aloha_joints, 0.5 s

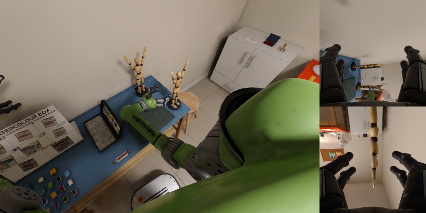R joints -18 2 21 70 62 116 139, 535 -311 1019, 24 -96 -18, 97 24 0, 79, tips 19 -47 146, 18 48 147, -18 48 146, -18 -48 147. L joints 34 9 71 30 99 -89 123, 695 331 1247, 80 -58 -19, -3 -35 94, 126, tips 19 74 147, 18 -74 146, -18 -74 147, -18 74 147. Torso joints 805. Base. Head -30 56. Camera 96 -34 1640, 48 -28 -83, -50 -87 0
[0.591, 0.151, 1.232, 0.527, 1.722, -1.561, 2.139, 1.00, 0.019, 0.074, 0.147, 0.018, -0.074, 0.146, -0.018, -0.074, 0.147, -0.018, 0.074, 0.147, -0.309, 0.037, 0.374, 1.217, 1.074, 2.020, 2.432, 0.63, 0.019, -0.047, 0.146, 0.018, 0.048, 0.147, -0.018, 0.048, 0.146, -0.018, -0.048, 0.147, 0.805, 0.000, 0.000, 0.000, -0.525, 0.974]

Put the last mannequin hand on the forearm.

done
